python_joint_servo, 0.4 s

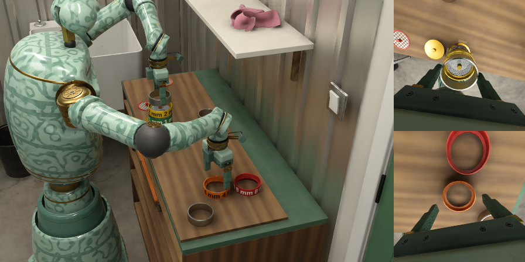R joints 110 61 -114 102 117 -89 50, 493 -352 77, 0 -1 -100, 27 -96 1, 104. L joints 128 13 -104 110 140 -89 118, 387 3 209, 0 0 -100, 1 -100 0, 82. Torso joints 267. Base. Camera 77 -1545 1076, 23 80 -55, 96 -28 0
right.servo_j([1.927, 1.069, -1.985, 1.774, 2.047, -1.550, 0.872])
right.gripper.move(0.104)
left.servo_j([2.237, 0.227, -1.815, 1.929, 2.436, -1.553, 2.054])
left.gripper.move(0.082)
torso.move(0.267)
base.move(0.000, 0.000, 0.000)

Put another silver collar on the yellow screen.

right.servo_j([1.926, 1.068, -1.984, 1.773, 2.047, -1.550, 0.871])
left.servo_j([2.210, 0.222, -1.831, 1.935, 2.393, -1.531, 2.058])
left.gripper.move(0.070)
